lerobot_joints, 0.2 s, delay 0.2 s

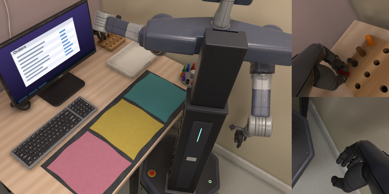R joints -5 -49 19 80 52 -20 -53, 62 -289 504, -30 0 -95, 95 0 -30, 30, tips 15 24 125, 21 69 125, 4 69 125, -12 70 122, -28 72 109. L joints 63 84 -123 49 81 -30 44, 548 613 776, 0 0 -100, -75 -66 0, 2, tips 15 -37 124, 24 -53 126, 6 -55 125, -9 -41 57, -21 -40 52. Torso joints 531. Base. Camera -862 182 1843, 66 6 -74, 13 -99 4
{"right_j1.pos": -5.2, "right_j2.pos": -48.8, "right_j3.pos": 18.8, "right_j4.pos": 80.5, "right_j5.pos": 52.4, "right_j6.pos": -20.4, "right_j7.pos": -52.7, "right_grip.pos": 31, "right_thumb_x.pos": 15.2, "right_thumb_y.pos": 24.3, "right_thumb_z.pos": 124.6, "right_index_x.pos": 20.8, "right_index_y.pos": 69.0, "right_index_z.pos": 125.5, "right_middle_x.pos": 4.3, "right_middle_y.pos": 69.3, "right_middle_z.pos": 125.2, "right_ring_x.pos": -12.1, "right_ring_y.pos": 70.2, "right_ring_z.pos": 121.6, "right_little_x.pos": -27.5, "right_little_y.pos": 72.1, "right_little_z.pos": 109.4, "left_j1.pos": 63.5, "left_j2.pos": 84.5, "left_j3.pos": -123.3, "left_j4.pos": 48.6, "left_j5.pos": 81.0, "left_j6.pos": -30.1, "left_j7.pos": 43.5, "left_grip.pos": 2, "left_thumb_x.pos": 14.6, "left_thumb_y.pos": -37.1, "left_thumb_z.pos": 124.1, "left_index_x.pos": 24.3, "left_index_y.pos": -53.4, "left_index_z.pos": 126.4, "left_middle_x.pos": 5.9, "left_middle_y.pos": -55.3, "left_middle_z.pos": 125.1, "left_ring_x.pos": -9.5, "left_ring_y.pos": -40.9, "left_ring_z.pos": 57.5, "left_little_x.pos": -21.2, "left_little_y.pos": -40.4, "left_little_z.pos": 52.4, "t1.pos": 530.7, "forward.pos": 0.0, "left.pos": 0.0, "turn_left.pos": 0.0}

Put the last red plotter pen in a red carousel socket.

{"right_j1.pos": -5.3, "right_j2.pos": -48.8, "right_j3.pos": 18.8, "right_j4.pos": 80.5, "right_j5.pos": 52.5, "right_j6.pos": -20.4, "right_j7.pos": -52.7, "right_grip.pos": 31, "right_thumb_x.pos": 15.3, "right_thumb_y.pos": 24.3, "right_thumb_z.pos": 124.6, "right_index_x.pos": 20.8, "right_index_y.pos": 68.6, "right_index_z.pos": 125.3, "right_middle_x.pos": 4.3, "right_middle_y.pos": 69.5, "right_middle_z.pos": 125.7, "right_ring_x.pos": -12.2, "right_ring_y.pos": 70.8, "right_ring_z.pos": 121.6, "right_little_x.pos": -27.0, "right_little_y.pos": 72.5, "right_little_z.pos": 109.4, "left_j1.pos": 63.8, "left_j2.pos": 85.0, "left_j3.pos": -123.0, "left_j4.pos": 49.2, "left_j5.pos": 81.2, "left_j6.pos": -30.7, "left_j7.pos": 43.3, "left_grip.pos": 0, "left_thumb_x.pos": 16.7, "left_thumb_y.pos": -48.7, "left_thumb_z.pos": 120.2, "left_index_x.pos": 22.2, "left_index_y.pos": -46.4, "left_index_z.pos": 123.4, "left_middle_x.pos": 5.8, "left_middle_y.pos": -50.1, "left_middle_z.pos": 123.1, "left_ring_x.pos": -10.5, "left_ring_y.pos": -41.9, "left_ring_z.pos": 56.6, "left_little_x.pos": -21.2, "left_little_y.pos": -41.3, "left_little_z.pos": 51.5, "t1.pos": 530.7, "forward.pos": -0.1, "left.pos": 0.0, "turn_left.pos": 0.0}
